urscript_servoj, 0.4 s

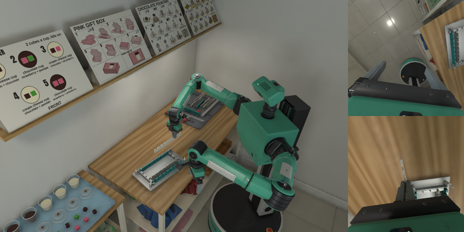R joints 104 58 -110 111 -86 80 19, 536 -309 112, -2 0 -100, -53 85 1, 3. L joints 117 48 -100 96 -71 99 -132, 588 274 320, 0 0 -100, 0 -100 0, 110. Torso joints 562. Base. Camera 916 1061 1329, -21 -78 -59, -97 25 2
servoj([1.8078, 1.0155, -1.9200, 1.9369, -1.4939, 1.4030, 0.3322]) # right
rq_move(248) # right
servoj([2.0465, 0.8307, -1.7439, 1.6691, -1.2371, 1.7193, -2.3056]) # left
rq_move(0) # left
set_torso([0.562])
set_base([0.000, 0.000, 0.0000])

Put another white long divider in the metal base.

servoj([1.7631, 0.7762, -1.8816, 1.7997, -1.4679, 1.3729, 0.4493]) # right
rq_move(255) # right
servoj([2.0430, 0.8332, -1.7453, 1.6743, -1.2397, 1.7145, -2.3038]) # left
set_torso([0.565])
